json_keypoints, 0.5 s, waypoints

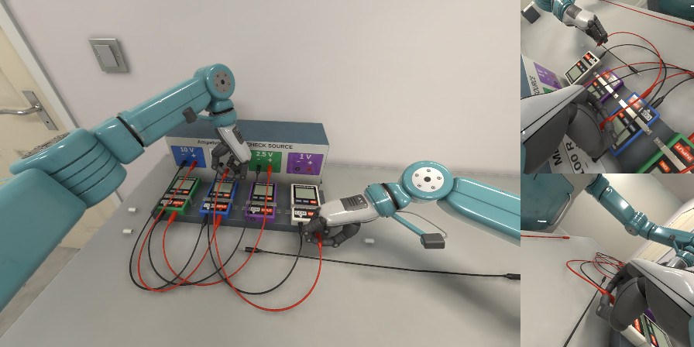R 447 -84 47, -8 33 -94, -7 94 34, 0, tips 19 36 105, 19 56 107, 6 45 62. L 587 141 97, -8 44 -90, 10 90 43, 0, tips 18 -37 106, 19 -56 107, 6 -45 63. Base. Head 6 38. Camera 194 9 421, 79 8 -61, 10 -100 0
{"right": {"points": [457.3, -124.0, 159.6, 448.0, -93.3, 43.5, 446.5, -74.6, 50.3], "thumb": [18.7, 36.5, 105.3], "index": [18.7, 55.9, 107.1], "middle": [6.2, 45.3, 62.2]}, "left": {"points": [596.5, 89.0, 204.2, 588.4, 150.4, 100.9, 586.3, 132.5, 92.3], "thumb": [18.1, -36.6, 105.6], "index": [19.2, -56.1, 107.3], "middle": [6.3, -45.2, 62.6]}, "base": [0.0, 0.0, 0.000], "head": [0.100, 0.659]}

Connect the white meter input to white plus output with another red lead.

{"right": {"points": [464.6, -121.3, 145.6, 455.7, -90.7, 29.5, 454.2, -71.6, 36.4], "thumb": [18.7, 48.5, 100.3], "index": [21.8, 43.1, 98.6], "middle": [6.2, 44.9, 62.6]}, "left": {"points": [611.4, 86.6, 190.3, 604.7, 148.0, 86.9, 602.7, 130.1, 78.3], "thumb": [18.8, -47.7, 99.8], "index": [21.6, -42.2, 97.3], "middle": [6.3, -44.3, 62.6]}, "base": [-0.2, -0.2, 0.000]}
